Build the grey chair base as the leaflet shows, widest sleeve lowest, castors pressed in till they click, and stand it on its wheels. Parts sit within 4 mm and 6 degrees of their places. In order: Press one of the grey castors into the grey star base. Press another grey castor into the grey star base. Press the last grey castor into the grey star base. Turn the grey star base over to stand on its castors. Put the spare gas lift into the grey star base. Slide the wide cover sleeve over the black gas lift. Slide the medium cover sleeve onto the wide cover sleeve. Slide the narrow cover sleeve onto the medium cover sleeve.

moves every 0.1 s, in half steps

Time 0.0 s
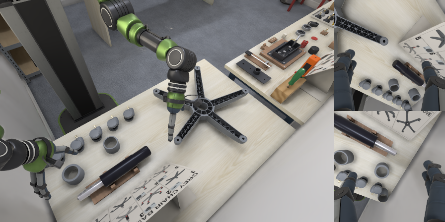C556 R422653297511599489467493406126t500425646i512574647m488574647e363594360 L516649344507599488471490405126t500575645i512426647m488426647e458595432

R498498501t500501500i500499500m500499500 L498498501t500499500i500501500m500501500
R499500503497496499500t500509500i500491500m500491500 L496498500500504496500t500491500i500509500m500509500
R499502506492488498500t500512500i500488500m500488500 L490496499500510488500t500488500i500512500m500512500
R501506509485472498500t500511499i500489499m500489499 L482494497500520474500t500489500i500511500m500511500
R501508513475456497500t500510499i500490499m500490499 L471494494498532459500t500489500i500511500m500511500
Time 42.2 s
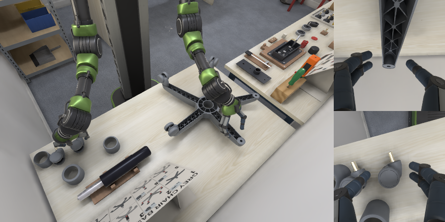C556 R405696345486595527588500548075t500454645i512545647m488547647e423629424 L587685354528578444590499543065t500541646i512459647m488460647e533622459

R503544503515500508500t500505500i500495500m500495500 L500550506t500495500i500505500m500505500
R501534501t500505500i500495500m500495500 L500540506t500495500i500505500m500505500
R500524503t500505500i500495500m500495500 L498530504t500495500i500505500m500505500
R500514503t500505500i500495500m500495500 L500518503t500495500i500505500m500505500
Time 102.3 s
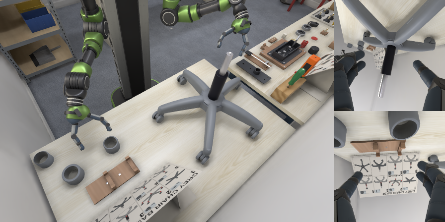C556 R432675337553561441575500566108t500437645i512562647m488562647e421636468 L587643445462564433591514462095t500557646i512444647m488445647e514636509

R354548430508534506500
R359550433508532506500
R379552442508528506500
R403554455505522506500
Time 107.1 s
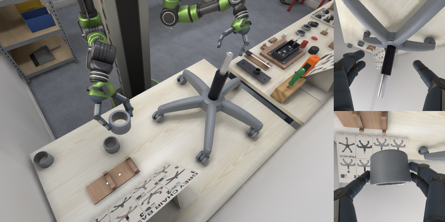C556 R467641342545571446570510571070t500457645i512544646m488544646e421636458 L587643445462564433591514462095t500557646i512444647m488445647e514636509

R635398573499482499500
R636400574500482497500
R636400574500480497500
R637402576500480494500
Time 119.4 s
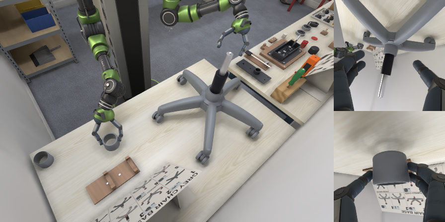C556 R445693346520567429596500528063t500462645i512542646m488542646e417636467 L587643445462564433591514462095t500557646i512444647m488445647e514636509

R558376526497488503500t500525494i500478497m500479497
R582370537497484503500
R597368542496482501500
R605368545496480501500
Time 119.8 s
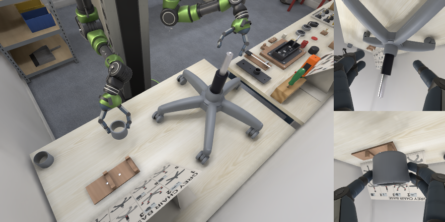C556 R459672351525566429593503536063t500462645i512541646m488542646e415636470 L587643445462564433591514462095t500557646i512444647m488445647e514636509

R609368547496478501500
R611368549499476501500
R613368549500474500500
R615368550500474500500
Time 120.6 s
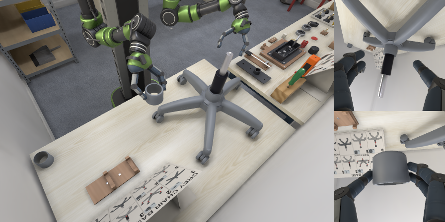C556 R496631367544566439579504561063t500462645i512541646m488542646e424636458 L587643445462564433591514462095t500557646i512444647m488445647e514636509

R619378552503466497500
R620380553503464497500
R622380552503462497500
R623382554503460497500
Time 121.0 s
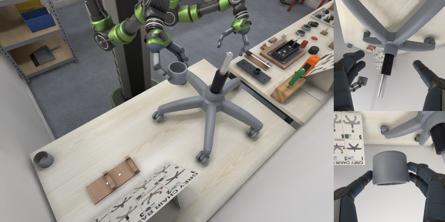C556 R517611375556567450565502576063t500462645i512541646m488542646e440634449 L587643445462564433591514462095t500557646i512444647m488445647e514636509

R625386552503458497500
R626400554501460499500
R629418554501464499500
R631446557501470499500
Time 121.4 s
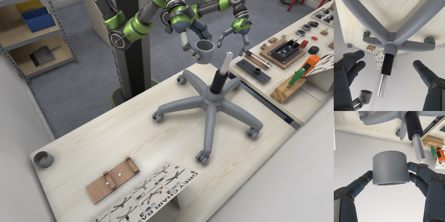C556 R538596384565567464548501588063t500462645i512541646m488542646e458626442 L587643445462564433591514462095t500557646i512444647m488445647e514636509

R631470557501476499500
R620490553500482500500
R605502548500488500500
R580516538
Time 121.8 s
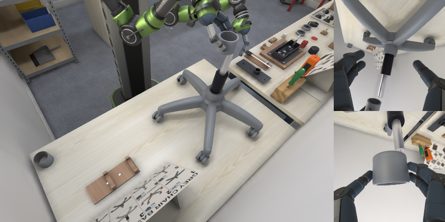C556 R558594392568568471539500592063t500462645i512541646m488542646e470620443 L587643445462564433591514462095t500557646i512444647m488445647e514636509

R557528527500496497500
R533542516
R515554508
R504568504
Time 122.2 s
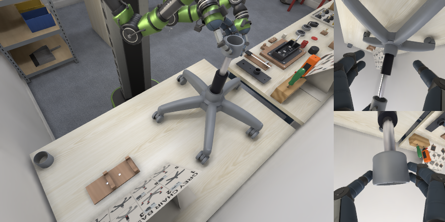C556 R564602395569567472538500593063t500462645i512541646m488542646e471620445 L587643445462564433591514462095t500557646i512444647m488445647e514636509

R497578503
R496588501
R496590501
R496586501
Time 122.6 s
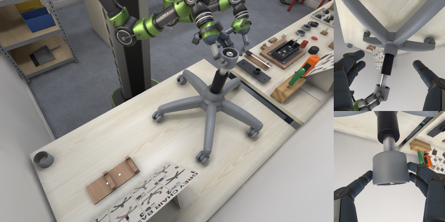C556 R564616395569567472538500593063t500462645i512541646m488542646e464625447 L587643445462564433591514462095t500557646i512444647m488445647e514636509

R496574501
R496554501
R497534503
R497518503
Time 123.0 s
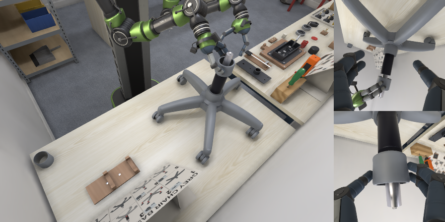C556 R564625395569567472538500593063t500462645i512541646m488542646e459627449 L587643445462564433591514462095t500557646i512444647m488445647e514636509

hold
hold
R497498500
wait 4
R496496501
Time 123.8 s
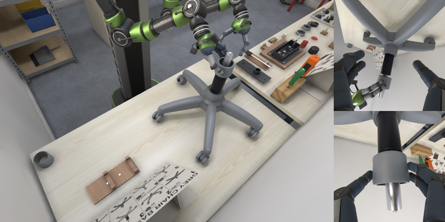C556 R564625395569567472538500593063t500462645i512541646m488542646e458628449 L587643445462564433591514462095t500557646i512444647m488445647e514636509

hold
hold
R496498501
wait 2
R499500501501500501500
hold
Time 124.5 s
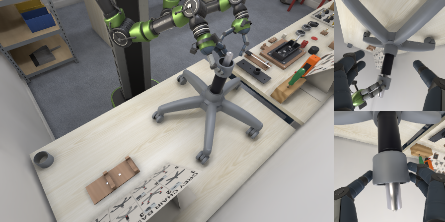C556 R564625395569567472538500593063t500462645i512541646m488542646e458628449 L587643445462564433591514462095t500557646i512444647m488445647e514636509

R500502503501500504500
R500504503503500506500
R500506503503500506500
R500510503
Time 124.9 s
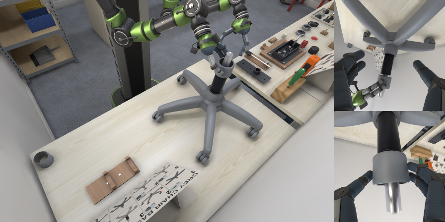C556 R564626395567569473538500593063t500462645i512541646m488542646e460627449 L587643445462564433591514462095t500557646i512444647m488445647e514636509

R499514501
R497518503501500501500
R496526501
R496536501
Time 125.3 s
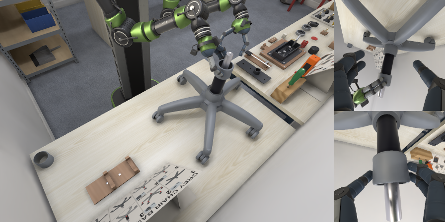C556 R564628395566570473538500593063t500462645i512541646m488542646e459627449 L587643445462564433591514462095t500557646i512444647m488445647e514636509

R497552500
R497564500
R497572500
R497576503
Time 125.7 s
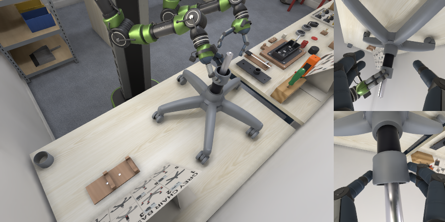C556 R564639395566570473538499593063t500462645i512541646m488542646e456629450 L587643445462564433591514462095t500557646i512444647m488445647e514636509

R497574503
R497570503
R496558501
R496544501
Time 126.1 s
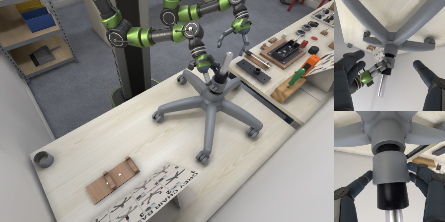C556 R564650396566570473538499593063t500462645i512541646m488542646e453630450 L587643445462564433591514462095t500557646i512444647m488445647e514636509

R496528501
R497518500
hold
hold
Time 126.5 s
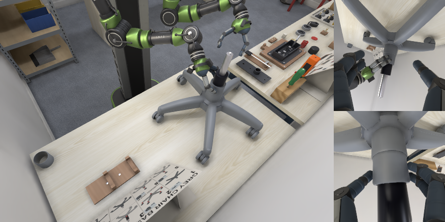C556 R564654395566570473538499593063t500462645i512541646m488542646e452630451 L587643445462564433591514462095t500557646i512444647m488445647e514636509

hold
Rt500518497i500484498m500484498
R497500503t500506500i500494500m500495500
Rt500499500i500501500m500501500
R494498503t500498500i500502500m500502500
R483494508t500497500i500503500m500503500
R465486512t500497500i500504500m500504500
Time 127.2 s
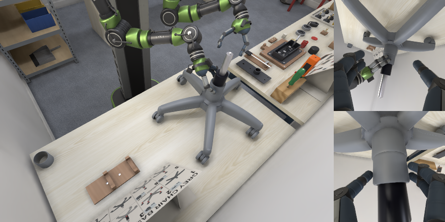C556 R563654396566570473538499593069t500458645i512544647m488545647e452630451 L587643445462564433591514462095t500557646i512444647m488445647e514636509

R439478519t500487500i500511500m500511500
R415472519500502500500t500486500m500511500
R394476504500506500500m500507500
R378484481499512501500m500502500
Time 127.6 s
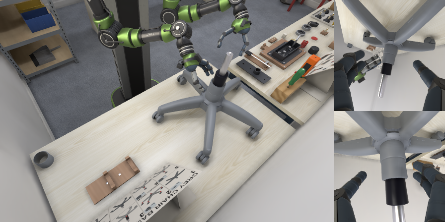C556 R552651398566570473539499592092t500445645i512554647m488555647e442633454 L587643445462564433591514462095t500557646i512444647m488445647e514636509

R367498453500516503500
R361506434500520503500
R354512424501522501500
R351514421501524501500
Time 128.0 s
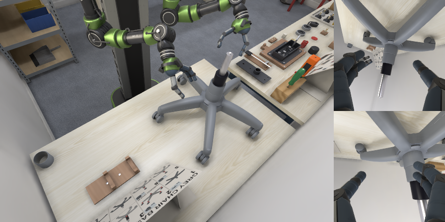C556 R527651387561571466549500587094t500444645i512554647m488555647e428636456 L587643445462564433591514462095t500557646i512444647m488445647e514636509

R350516422500526503500
R350518425500526503500
R350520428500526503500
R348522429500526500500
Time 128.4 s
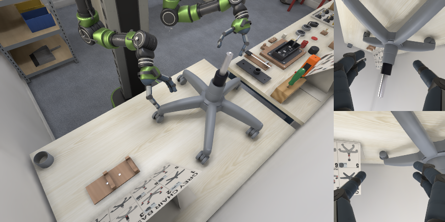C556 R503654375555572458560500580094t500444645i512554647m488555647e418636462 L587643445462564433591514462095t500557646i512444647m488445647e514636509

R348522432500526500500
R346526436500526500500
R346526439499526501500
R343528442499526501500
